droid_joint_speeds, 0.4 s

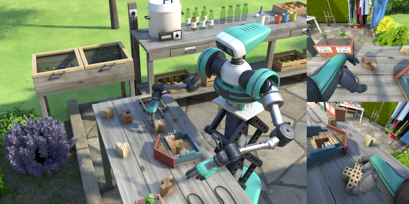R joints -2 35 10 118 59 -75 3, 428 -254 61, -9 34 -94, 97 26 0, 84, tips 15 -3 124, 24 96 125, 6 96 125, -10 40 61, -21 39 55. L joints 46 55 -31 81 87 -56 16, 605 300 147, 1 -58 -81, -100 -1 -1, 73, tips 15 -2 124, 24 -90 125, 6 -91 125, -10 -40 66, -21 -39 60. Torso joints 278. Base. Camera 1414 1174 1263, -48 -71 -52, -82 57 -4

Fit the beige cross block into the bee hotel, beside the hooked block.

[0.10, 0.05, -0.03, 0.07, 0.05, -0.11, 0.08, 0.27, 0.000, 0.000, 0.000, 0.000, 0.000, 0.000, 0.000, 0.000, 0.000, 0.000, 0.002, -0.005, -0.001, 0.003, -0.006, 0.00, 0.00, 0.00, 0.00, 0.00, 0.00, 0.00, 0.23, 0.000, 0.000, 0.000, 0.000, 0.000, 0.000, 0.000, 0.000, 0.000, 0.000, 0.000, 0.000, 0.000, 0.000, 0.000, 0.000, 0.000, 0.000, 0.000]
